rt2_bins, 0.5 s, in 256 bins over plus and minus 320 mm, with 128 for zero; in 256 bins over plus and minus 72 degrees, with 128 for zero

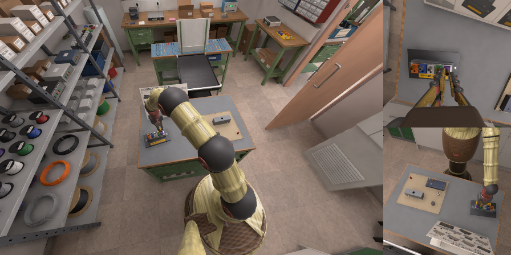R 646 309 129, -1 -1 -100, 26 -97 0, 10. Base. Camera 49 182 1028, 52 -12 -85, -22 -98 0

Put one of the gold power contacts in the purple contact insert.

0 128 128 124 128 128 128 255 128 128 128
